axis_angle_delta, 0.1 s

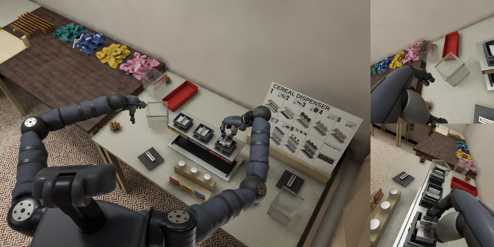R 589 -358 258, -22 20 -96, 58 82 4, 0, tips 15 39 124, 24 50 125, 7 53 125, -10 43 56, -22 42 51. L 651 69 308, 0 1 -100, -100 3 0, 77, tips 15 -1 124, 24 -92 126, 6 -93 126, -10 -40 66, -22 -39 59. Base. Camera -195 -320 1337, 61 11 -78, 12 -99 -5

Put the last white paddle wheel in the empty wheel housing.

right position: -0.3 0.2 -0.3; rotation: -0.88 -0.28 -0.37 0.1; thumb: 0.2 1.6 -0.6; index: -0.3 -0.8 -0.4; middle: -0.1 -0.7 -0.4; ring: 0.0 -0.1 0.0; little: 0.1 0.0 0.0
left position: 0.0 0.0 0.0; thumb: 0.0 0.0 0.0; index: 0.0 0.0 0.0; middle: 0.0 0.0 0.0; ring: 0.0 -0.1 -0.1; little: 0.0 0.0 -0.1
base: 0.0 0.0 0.0
